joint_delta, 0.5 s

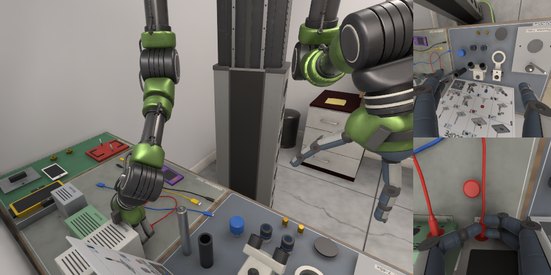R joints -22 5 59 -36 -86 -51, 411 -158 30, 4 -2 -100, 11 99 -1, 1, tips 0 -9 127, 12 9 131, -12 9 131. L joints 15 -19 131 -18 -97 -127, 327 281 300, -4 -30 -95, 31 90 -30, 126, tips 0 75 145, 12 -74 147, -12 -74 147. Torso joints 824. Base. Camera 700 222 569, -78 -40 -48, -43 90 -5

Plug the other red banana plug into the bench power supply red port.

R495491513501493501519t500490503i500509500m500508500 L501499501500500500500 B501500500
